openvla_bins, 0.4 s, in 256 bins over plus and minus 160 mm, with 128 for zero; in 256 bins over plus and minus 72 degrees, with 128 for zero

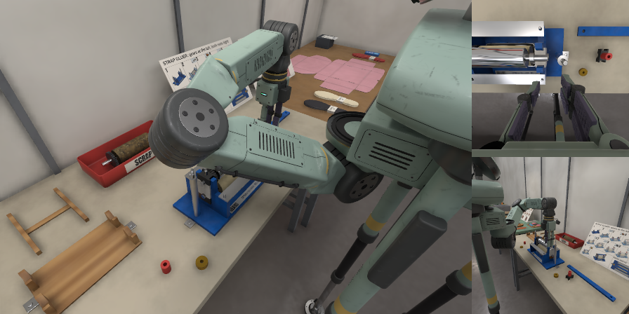R 93 -88 730, -3 77 64, 60 -50 63, 38. Base. Camera 1385, 3 -76 -65

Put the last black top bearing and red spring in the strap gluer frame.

163 110 209 128 128 128 80 128 128 128
